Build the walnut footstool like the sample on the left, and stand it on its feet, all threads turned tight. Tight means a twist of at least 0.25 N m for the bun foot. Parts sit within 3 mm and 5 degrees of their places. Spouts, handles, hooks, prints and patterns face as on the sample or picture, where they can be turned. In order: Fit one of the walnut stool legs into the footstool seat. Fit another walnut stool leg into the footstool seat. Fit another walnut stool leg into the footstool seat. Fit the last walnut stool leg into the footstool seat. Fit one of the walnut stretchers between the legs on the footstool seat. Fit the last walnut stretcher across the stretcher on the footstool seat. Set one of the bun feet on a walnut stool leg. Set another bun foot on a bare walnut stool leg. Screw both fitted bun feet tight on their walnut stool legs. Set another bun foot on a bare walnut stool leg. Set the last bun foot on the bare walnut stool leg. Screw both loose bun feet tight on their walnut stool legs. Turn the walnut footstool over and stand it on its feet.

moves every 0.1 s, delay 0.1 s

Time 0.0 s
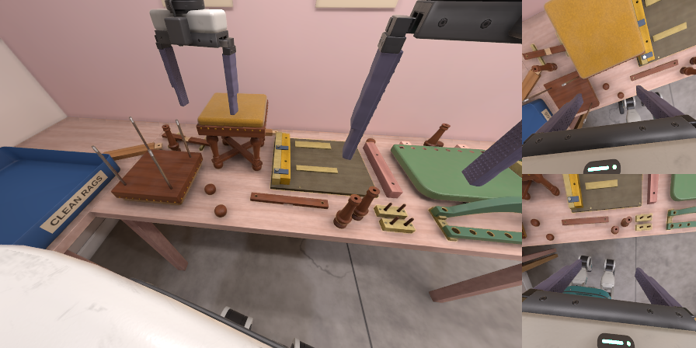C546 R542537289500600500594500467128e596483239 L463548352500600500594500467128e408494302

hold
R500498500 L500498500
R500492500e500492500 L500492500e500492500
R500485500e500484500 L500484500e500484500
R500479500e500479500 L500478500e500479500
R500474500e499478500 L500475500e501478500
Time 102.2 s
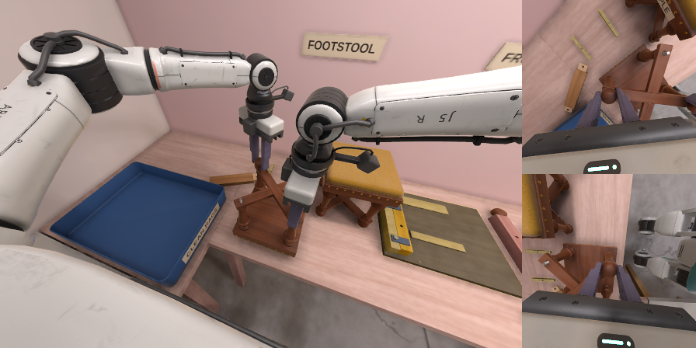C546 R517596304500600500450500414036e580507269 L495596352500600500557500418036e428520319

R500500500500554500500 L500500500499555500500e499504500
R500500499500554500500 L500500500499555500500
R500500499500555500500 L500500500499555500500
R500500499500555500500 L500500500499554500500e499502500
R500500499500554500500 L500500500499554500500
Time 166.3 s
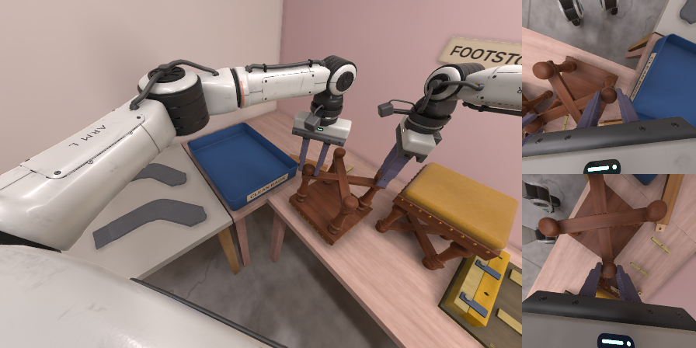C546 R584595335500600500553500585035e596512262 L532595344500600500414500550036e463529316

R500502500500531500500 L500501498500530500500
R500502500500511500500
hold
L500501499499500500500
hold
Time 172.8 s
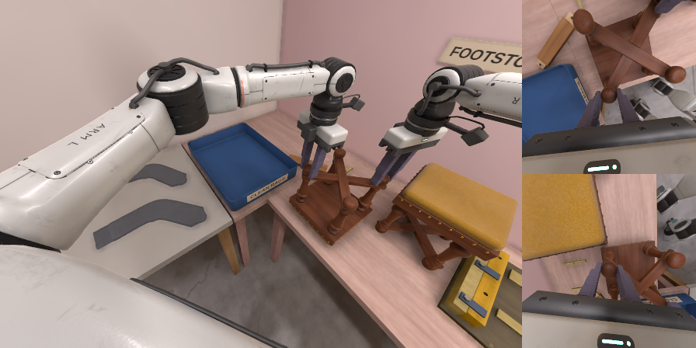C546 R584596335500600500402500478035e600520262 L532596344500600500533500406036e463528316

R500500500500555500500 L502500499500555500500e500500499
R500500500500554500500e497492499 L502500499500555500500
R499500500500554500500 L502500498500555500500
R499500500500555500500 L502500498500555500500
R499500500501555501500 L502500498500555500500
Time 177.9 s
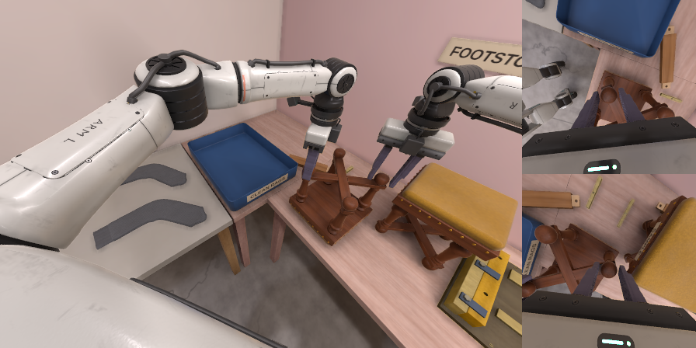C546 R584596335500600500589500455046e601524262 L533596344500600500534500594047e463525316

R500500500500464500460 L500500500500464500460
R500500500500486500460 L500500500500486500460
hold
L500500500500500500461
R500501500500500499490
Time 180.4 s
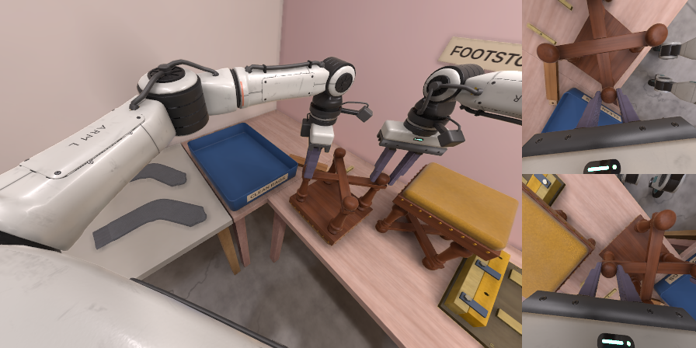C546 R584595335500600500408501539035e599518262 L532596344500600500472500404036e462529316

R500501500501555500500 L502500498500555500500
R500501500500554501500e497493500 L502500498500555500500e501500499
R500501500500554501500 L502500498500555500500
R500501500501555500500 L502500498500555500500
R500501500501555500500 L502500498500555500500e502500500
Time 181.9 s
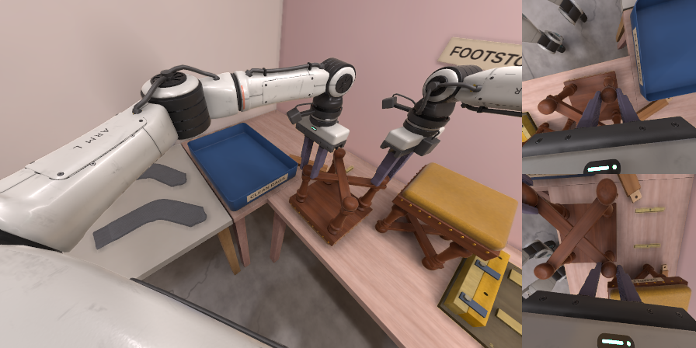C546 R584596335500600500591500542035e595512263 L533596344501600500447501585036e463531316

hold
hold
R500499500501498500500 L500500500500498500500
R500499500501481500500 L500500500500481500500
R501499501500459500500 L500500500500460500500
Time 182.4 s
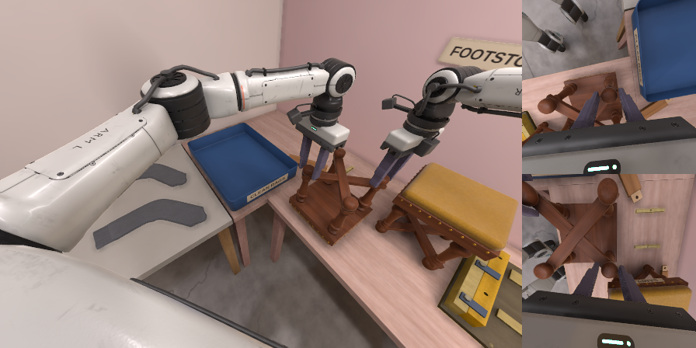C546 R584596335500600500589500547046e595511262 L533596344501600500443501582047e462531316

R500501500500448500500 L500500500500449500500e501495500
R500500500500446499500 L500500500500446500500
R500500500500445499500 L500499500500445500500
R500500500500445500500e502504500 L500500500500445500500
R500500500500445500500 L500501501500445500500
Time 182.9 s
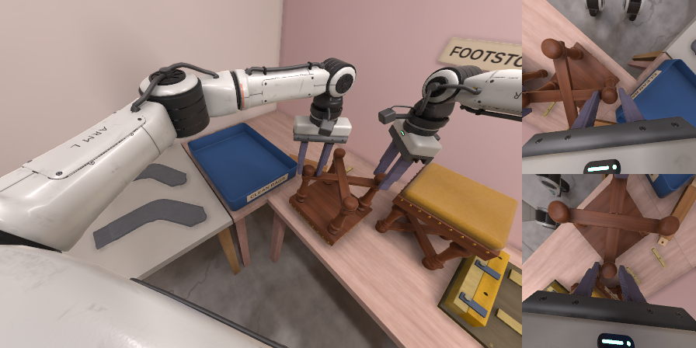C546 R584596335500600500510500599046e597515262 L533596344501600500400501499047e462530316

R501500500500446500500 L500500500500446500500e501498500
R500500500500446500500 L500500500499446500500
R500500500500445500500 L500500500500445500500
R500500500500445500500 L500500500500445500500e502496500
R500500500501446500500 L500500500500445500500
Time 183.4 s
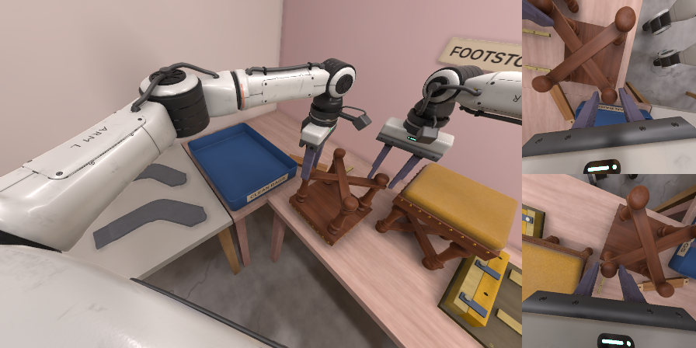C546 R584596335500600500414500551046e599518262 L533596344500600500459500409047e462529316

R500500500501446500500 L500499500500446500500
R500501500500445499500 L500500499499446500500e502498500
R500500500500445499500 L500500500499445500500
R500500500500446500500 L500500500500445500500
R500500500500446500500 L500501499500446500500e501498500
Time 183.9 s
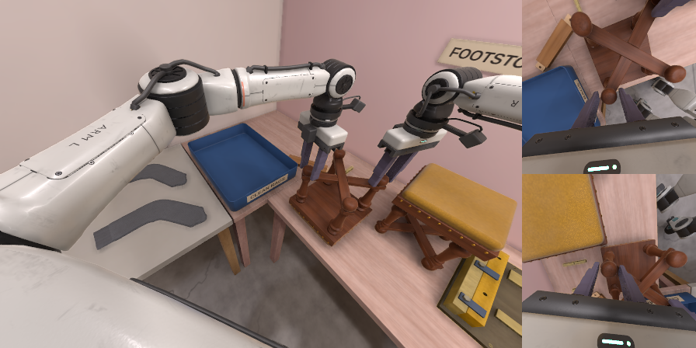C546 R584596335500600500408500461046e600521262 L533597344500600500550500413047e463529316

R500500500500445500500 L500500500500446500500
R500500500500445500500e500501500 L500500500500445500500
R501500500500446500500 L500500500500445500500
R500499501500446500500 L500500500500446500500e500496499
R500500500500445499500 L500500500500446500500
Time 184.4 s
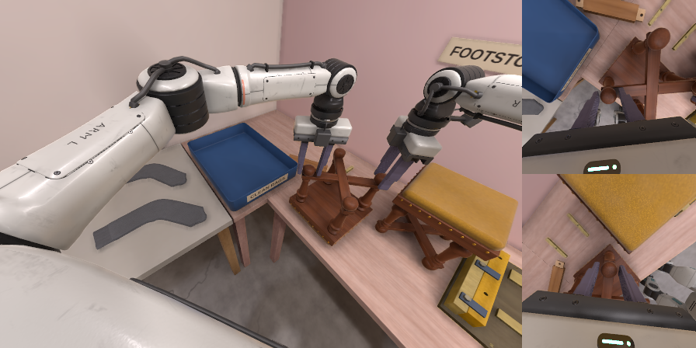C546 R584596335500600500497500400046e601522262 L533596344500600500600500508047e463527316

R500500500500445499500 L500500500500445500500
R500501500500446500500 L500500500499445499500e499496500
R500501500500446500500 L500500500500446499500
R500500500500445499500 L499500500500446500500
R499499500500445499500 L500500500500445500500
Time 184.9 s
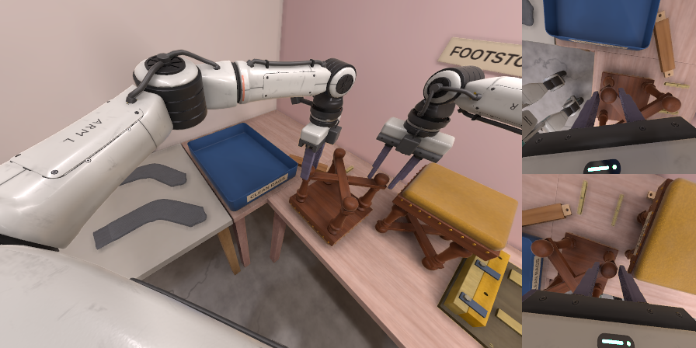C546 R584596335500600500578500438046e601524261 L533596344500600500553500585047e463525316

R500500500500447500460 L500500501500447500460e501496499
R500501500500464500460 L500500500500464500460
R500500500500486500460 L500499500500486500460
hold
R500500500500500500490 L500500500500500500460
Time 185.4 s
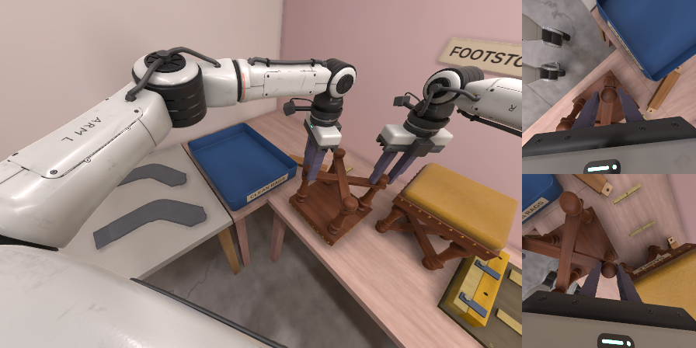C546 R584596335500600500600500497035e602526261 L533596344500600500492500600036e463524315

R500500500500500500490 L500500500500500500490
R500500500500500500490 L500500500500500500490
L500500500500500500490
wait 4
R500499500500523500500 L500500500500523500500
R500499500500546500500e498493501 L500500501500546500500
R500499500500554500500 L500500501500554500500
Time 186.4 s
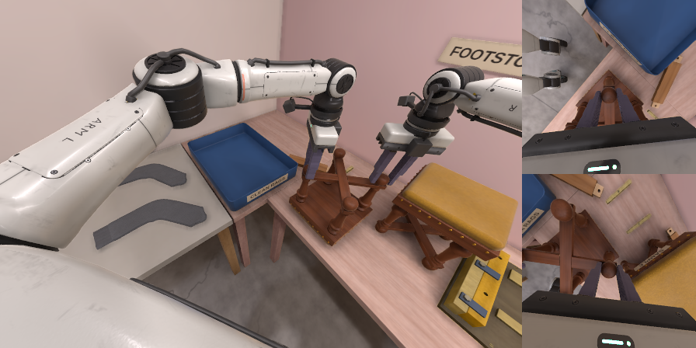C546 R584596335500600500596500473035e602526261 L533596344500600500516500599036e463525316

R500498500500554500500 L500501501500554500500e501501500
R500498500500554501500 L500500501500554500500
R500498500500555501500 L500500501500555500500
R500498500500555501500 L500500500500555500500
R499498500500555501500 L500500500500555500500e501500500
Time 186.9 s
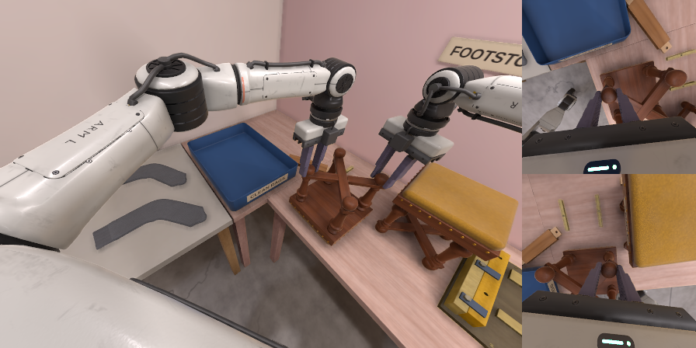C546 R584596335500600500527500404035e601523261 L532596344500600500593500537036e463526316

R499498501500555501500 L501500500500555500500
R499499501500555500500 L501500500500554500500
R499499500500554500500 L501500499500554500500
R499499500500554501500e499493499 L501500499500555500500e500501499
R499499500501555501500 L501500499500555500500
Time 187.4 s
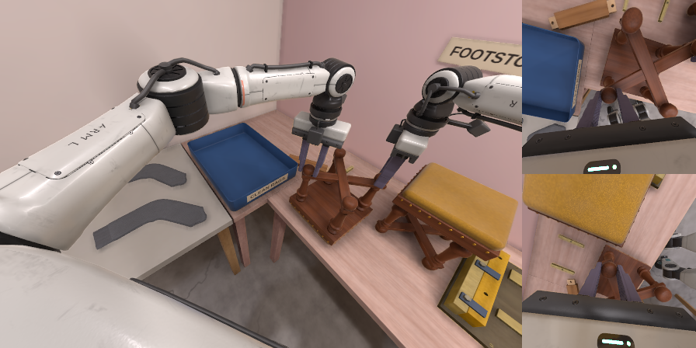C546 R584596335500600500424500435035e600521262 L532596344500600500573500432036e463528316

R499499500500555500500 L501501499500555500500
R499499500500554500500 L501501499500555500500e501502500
R499499500500554500500 L502501499500555500500
R500499500500555500500 L502500498500555500500
R500499500500555500500 L502500498500555500500e499500499
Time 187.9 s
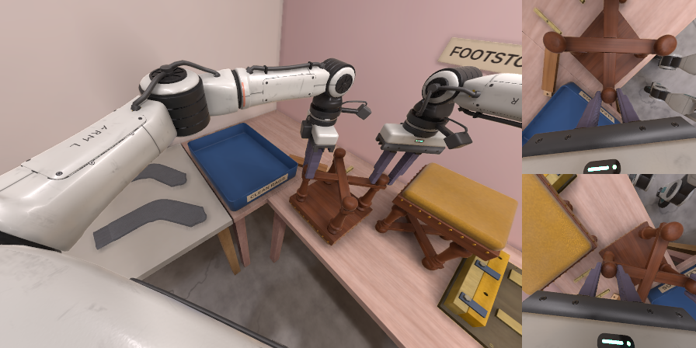C546 R584596335500600500403500523035e599519262 L532596345500600500488500401036e463529316

R500499500501554500500 L502500498500555499500
R500499500501554500500e498492500 L502500498500555499500
R500499500500555501500 L501500498500555500500
R500499500500555501500 L501500498500555500500
R500499500501555500500 L501500498500555500500e499501500
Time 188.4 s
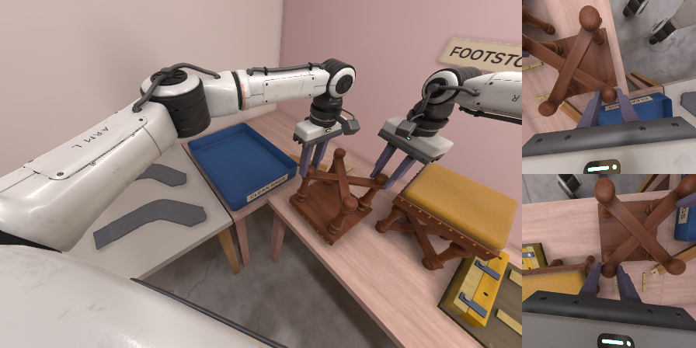C546 R584596335500600500470500595035e598516262 L532596345500600500409500459036e463530316

R500499500501555500500 L501500498500555500500
R500499500500554500500 L501501498499555500500
R500499500500554500500 L501501498499555500500e499500499
R500499500501555500500e495490501 L500501498500555500500
R500499500501551500500 L500501498500551500500
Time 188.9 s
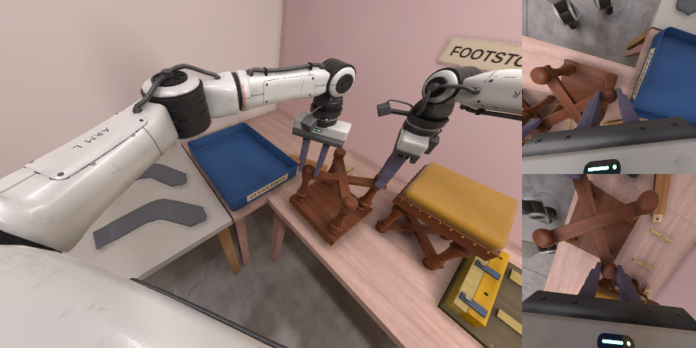C546 R584596335500600500567500574035e596514262 L533596345500600500419500558036e463530316

R500499500500532500500 L500500498500531500500
L500500498500511500500
hold
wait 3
R500498500
hold
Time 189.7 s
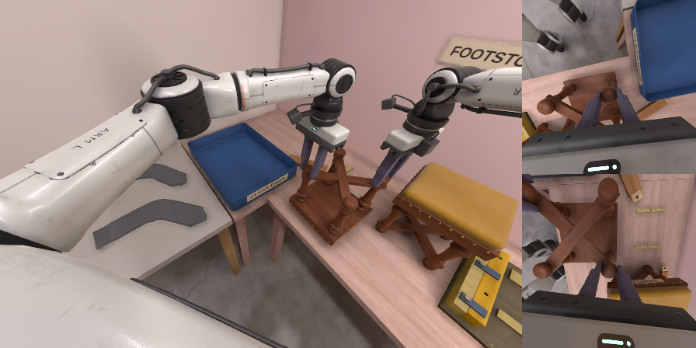C546 R584596335500600500590500544035e595511262 L533596344500600500447500585036e463530316

hold
R500498500500500500511 L500500499500500500511
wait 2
R500499499500500500500
R500501499500490500500 L500501500500488500500
R500501499500472500500 L500501500499468500500
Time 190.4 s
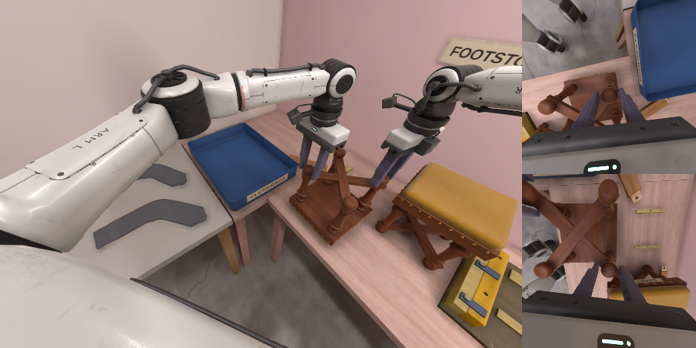C546 R584596335500600500589500545046e595511262 L533596344500600500445500583047e463530316

R499500500500460500500 L500500500499455500500e499498499
R500500500500456500500 L500500500500452500500
R501500500500456500500 L500499500500451500500
R500500500500456500500 L500499500500450500500
R500500500500456499500 L500500500500450501500e501497499
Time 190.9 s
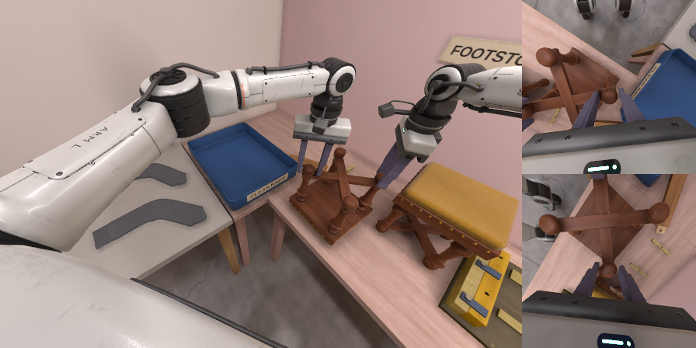C546 R584595335500600500533500594046e597514262 L533596344501600499401501514047e463530316

R500500500500455499500 L500501500500451501500
R499501500500455500500 L500500500500451500500
R500501500500456500500 L500500500500451500500e500499500
R500500500500456500500 L500500501500451500500
R500500500500456500500 L500500500500451500500
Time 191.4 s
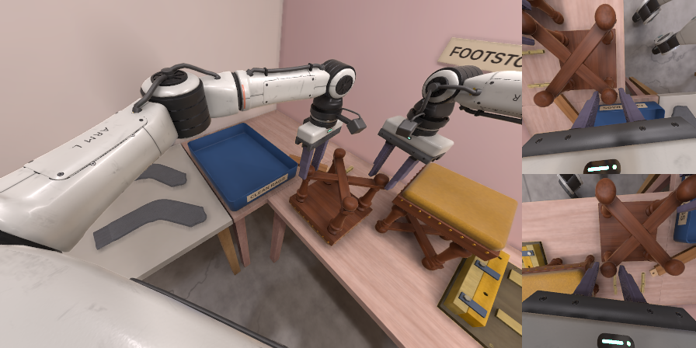C546 R584596335500600500451500587046e598517262 L533597344500600500430500428047e463530316

R500500500500456500500 L500500500500450500500e498497499
R500499500500456500500e502503498 L500500500500450500500
R500500500500456500500 L500499500500451500500
R500500500500456500500 L500499499500451500500
R500501500500456500500 L500501500499451500500
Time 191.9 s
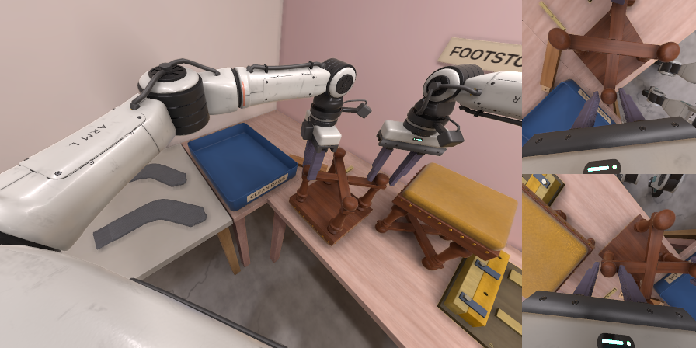C546 R584596335500600500402500522046e599519262 L533596344500600500517500401047e463528316

R500500500500455500500 L500501500499451500500e500497499
R500500500500465500460 L500500500500462500460
R500499500500484500460 L500499500500482500460
R500500500500496500460 L500499500500495500460
R500500500
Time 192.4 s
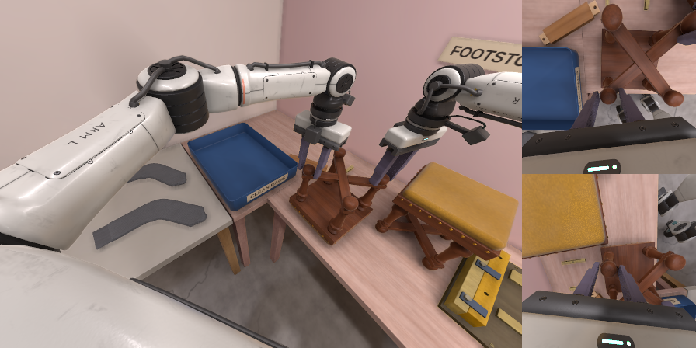C546 R584595335500600500406500466037e600521262 L533596344500600500572499430046e463527316

R500500500500500500490 L500500499500501500463
R500500500500501500490 L501500499
R500500500500501500490e499496500
hold
hold
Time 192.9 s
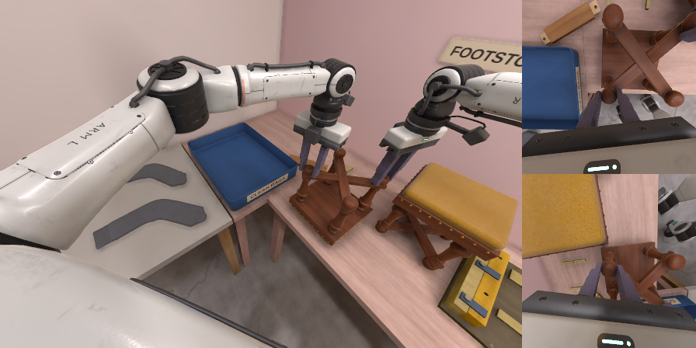C546 R584596335500600500406500466035e600520262 L533596344500600500572500430036e463527316

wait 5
R500501500
hold
hold
R500503500500518500500 L501500500500521500500
R500504500500537500500 L501500500500542500500
R500504501500544500500 L501500500500549500500
R500504500500545500500 L501500500500550500500
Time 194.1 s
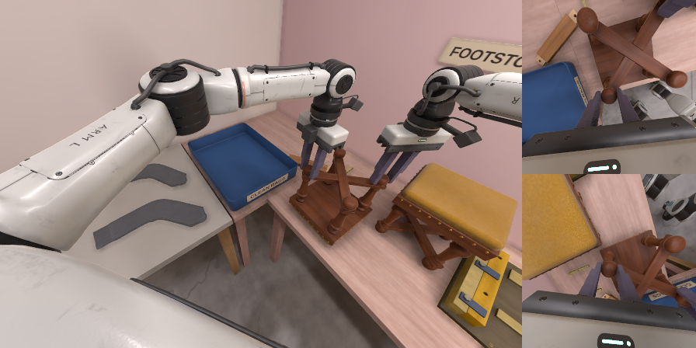C546 R584596335500600500400500501035e600520262 L533597345500600500539500408036e463528316

R500504500500545500500 L501500500500550500500e500501500
R500504500500545500500 L501500500500550500500
R500504501500545500500 L501500500500550500500
R500504501500545500500 L501500500500550500500e501500500
R500504500500546501500 L501500500500550500500
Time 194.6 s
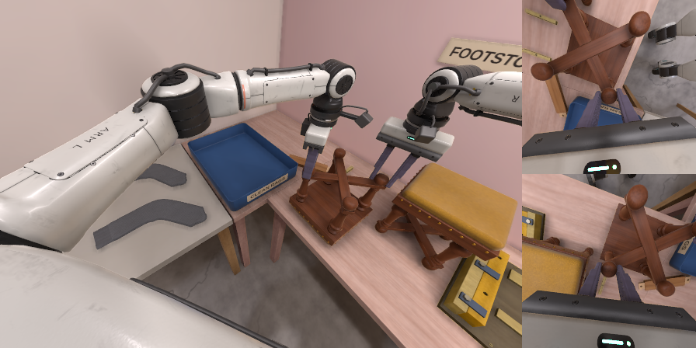C546 R584596335500600500434501575035e599518262 L533597345500600500449500414036e463530316

R500504500501544501500e499494500 L501500500500548500500
R500504501500534500500 L501500500500536500500
R500500500499485500500 L500500500500482500500
R500500500
R500500500500489500500
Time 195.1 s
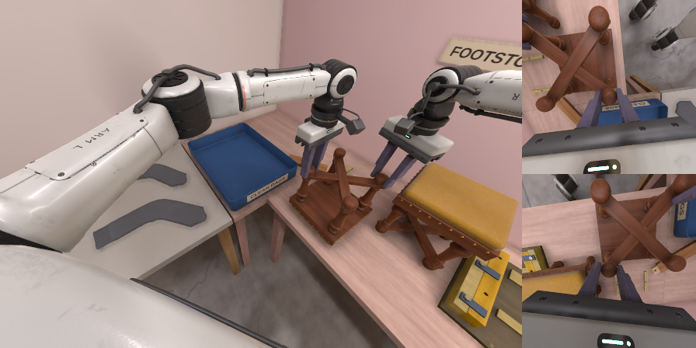C546 R584596335500600499458501591036e598516262 L533596344500600500424500434036e463530316

hold
hold
L499501501500519500500
L499501501500538500500e499497500
L499501501500546500500
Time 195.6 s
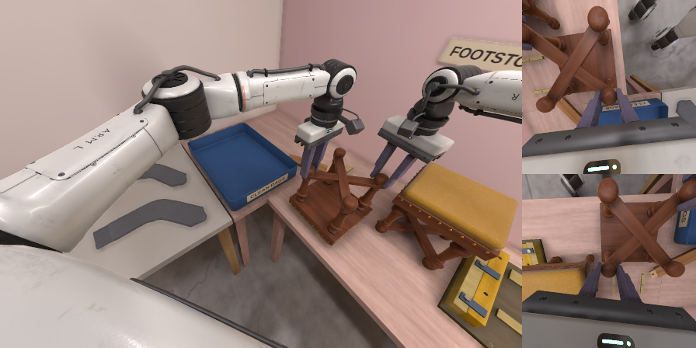C546 R584596335500600500456501590035e598517262 L533597344500600500414500448035e463531316

R500500500500500500500 L500500500500493500500
hold
hold
hold
hold
R500500500500507500500 L500500500500506500500
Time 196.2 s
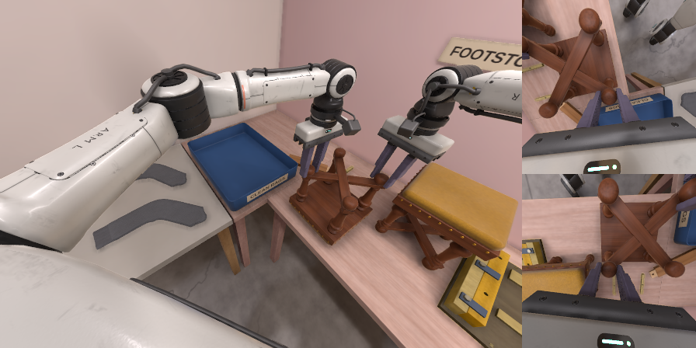C546 R584596335500600500456501590035e598517262 L533596344500600500413500451035e463530316

R500500500500514500500 L500500500500513500500
R500500501500518500500 L500500499500517500500
R500500501500519500500 L500500499500518500500
R500500501500519500500 L500500498500519500500
R499500501500518500500 L501500498499519500500
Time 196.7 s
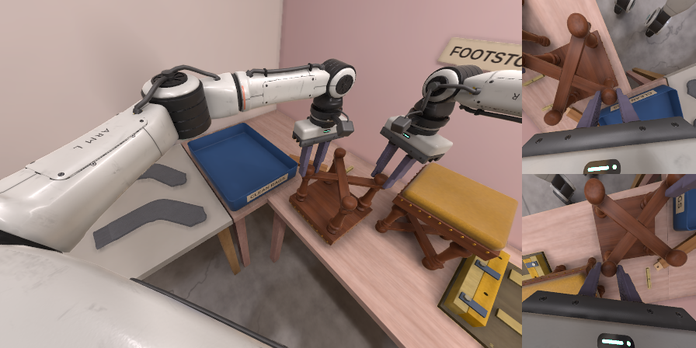C546 R584596335500600499476501597036e598516262 L533596345500600500405500468036e463531316

R498500501500512500500 L501500498499513500500
hold
hold
R499500502501509501500
R499500502501516501500
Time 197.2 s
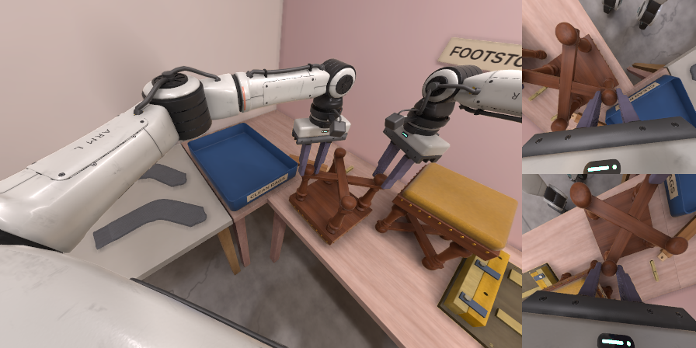C546 R585596335501600499491501600036e597516263 L532597344500600500401500483036e463531316

R498500502501519500500
R498500502500518500500
R498500503500511500500
hold
R499500503501503501500
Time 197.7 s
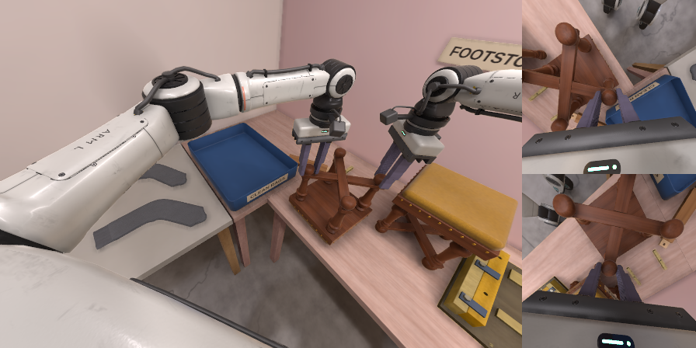C546 R585596335500600499516501599036e597515263 L532597345500600500401500483036e463531316

hold
hold
L501500498500507500500
L501500498500512500500
L501500499499514500500
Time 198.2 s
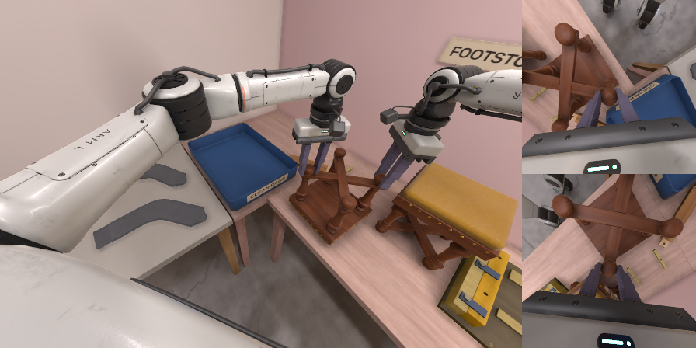C546 R585596335500600499517501599035e597515262 L532597344500600500401500486036e463531316

R499500503501502500500 L501500499499514500500
L501500499500514500500
L502500500500513499500
L502500500500509499500
hold
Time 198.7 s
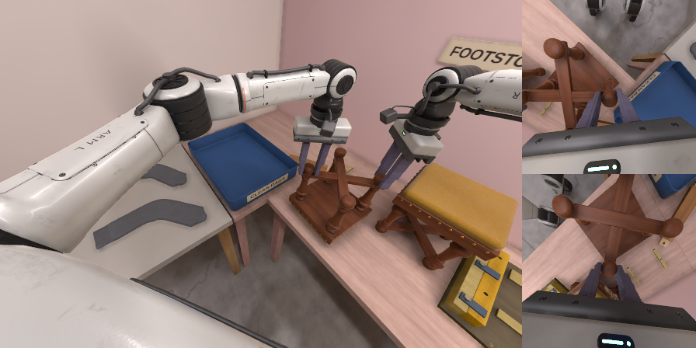C546 R585596335500600499518501598035e597515263 L532597344500600500400500508036e463531316

hold
R499500502501501500522 L502500499500502500522
hold
hold
hold
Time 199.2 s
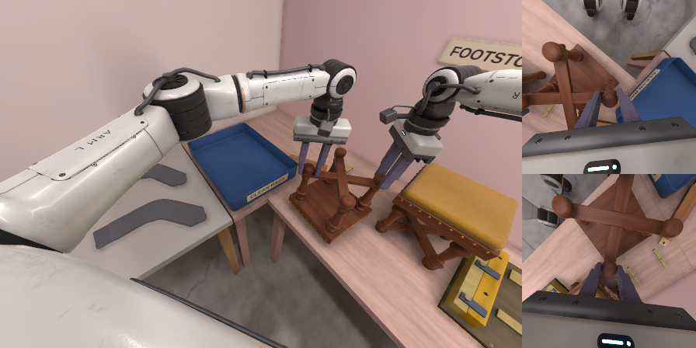C546 R585596335500600499519501598035e597515263 L533597344500600500401500512050e463531316

L500500501
hold
hold
hold
R499486499500494500500 L499498493500493500507
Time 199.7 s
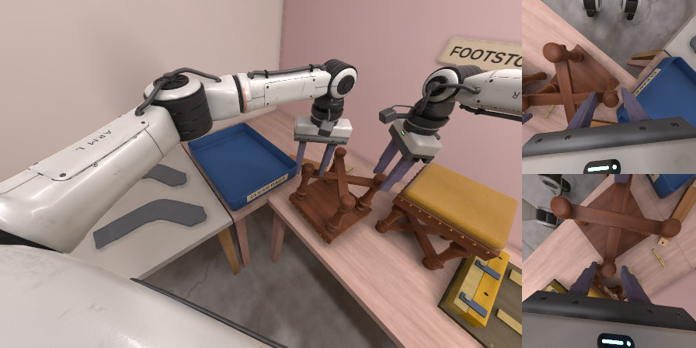C546 R584596335500600500519500598057e597515263 L533597344500600500401500513058e463531316

R496473498500486500500 L498497486500485500518e490493502
R486474491500475500500 L496498480500480499500e487494504
R476482485500466500500 L496501477500477498527
R471488482500461500500 L497506476501475496500
R469491481500460500500 L498511477502476494509
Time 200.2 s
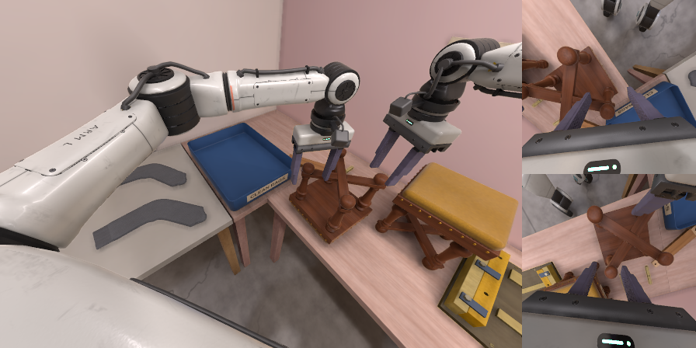C546 R577585331500600500477500597057e598510259 L531596335502600501402502480086e458530318

R468492481500460500500e502491494 L500516479503478491500
R469492481500460500500e501492495 L503519482505481487500
R469492481500460501500e500494497 L506521488508486482500
R470494481499461500500 L508522493511492480500
R473501483499465500500 L508519497512496479500
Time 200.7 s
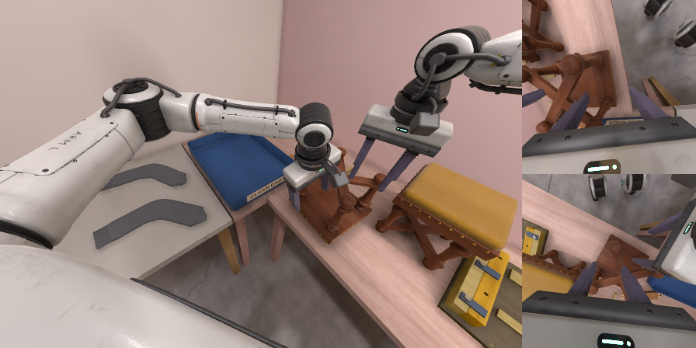C546 R558581319500600501412500547057e599505256 L533607325528594519420534450095e440537321

R478510486499472500500 L507516500512498478503
R488517492499484501500 L506514503513500478500
R496520498500495501500 L505511504514500479500
R500522500 L505510503514500479500
R500523500 L505509503514500478500
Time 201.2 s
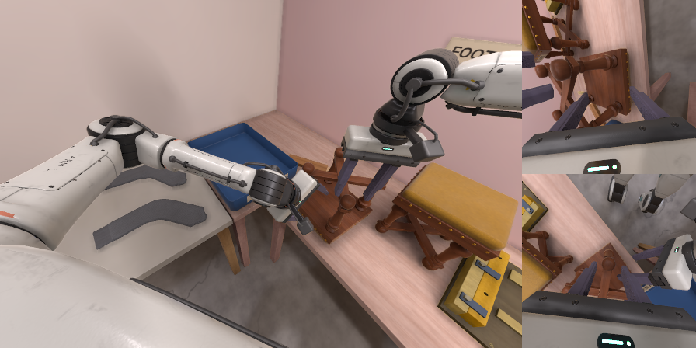C546 R552588315500600500402500521057e599508258 L536614326558572538440570460098e427550319

R501524500 L504507503514500479500
R500523500 L503506503512500482500
R500521500 L502504502508500490500
R500517500500500500460 L501500501
R501510500500500500460
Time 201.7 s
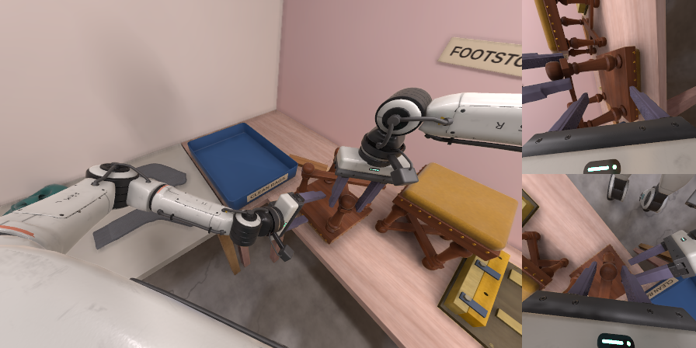C546 R552600315500600500402500522057e600514260 L538618327575544549463590476098e415571309

R500503500500500500460
hold
hold
R500500500500500500460
hold
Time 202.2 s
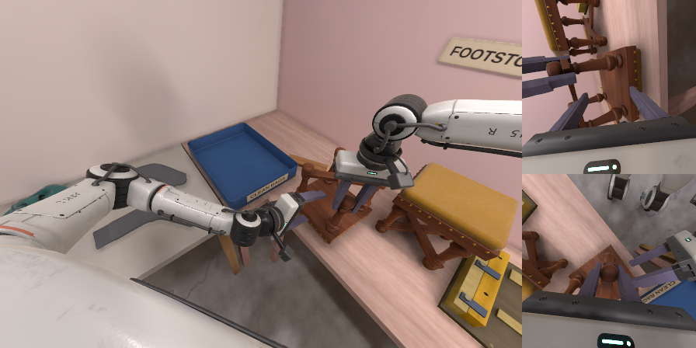C546 R552602315500600500402500522036e600515260 L538617327575544549463590476098e415571309

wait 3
R502497501499500502500 L501502500502500496500
R504495503498500503500 L501503501504500493500
R508490506497501505500 L500502501503500495500
R511487509496501508500 L500500500
R515485510496501509500
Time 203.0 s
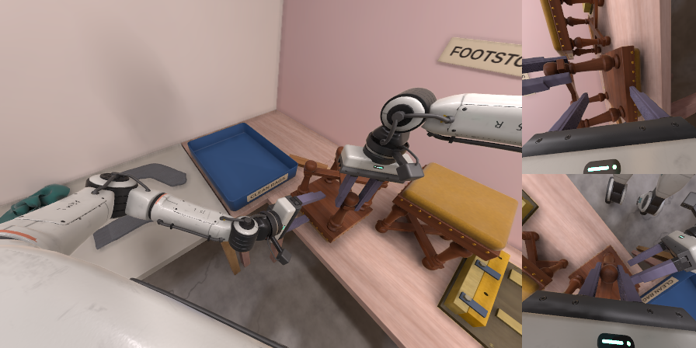C546 R555599316495600496402496521036e601516260 L538618327578537551470593480098e414575306

R517485511495501509500
R518485513495501510500
R518486513495501509500
R517489512495501508500
R515491510496501507500
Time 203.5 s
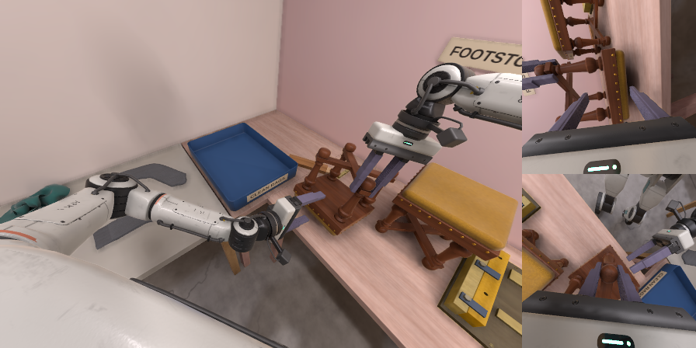C546 R564592322477596485405480523036e602521260 L538618327578537551469593480098e414576305

R511494508497501505500
R507496505498501503500
R503498503
R501499501500500500500
hold
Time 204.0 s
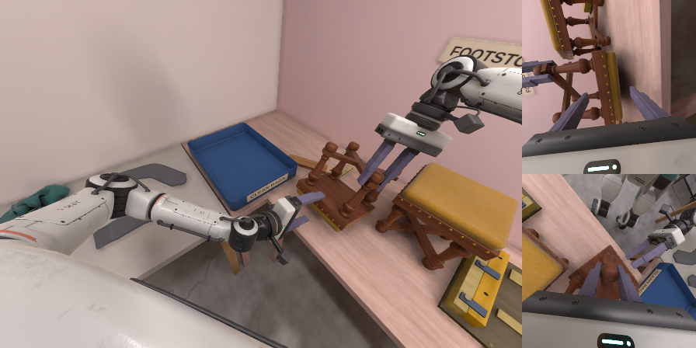C546 R568589325470593481406474524036e599523263 L538618327578537551469593480098e414576305

R500500501500501500500
L501501501500500500490
L508505508500500499500
L517510514501500498500
L524512517
L527512518
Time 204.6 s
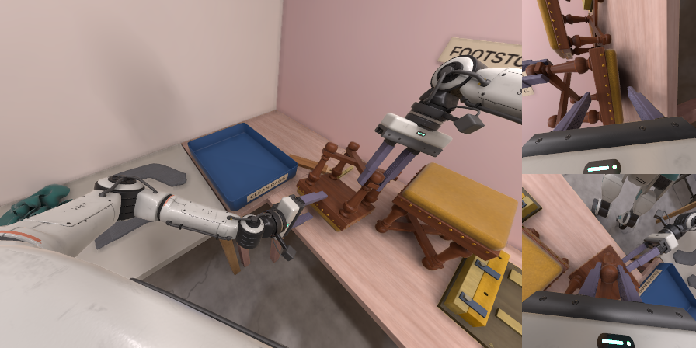C546 R568589325470593481406475524036e599523264 L543621331579535551471594481088e417577305

L528512519
L528512518e530502503
L528512518
L526512517
L521510514
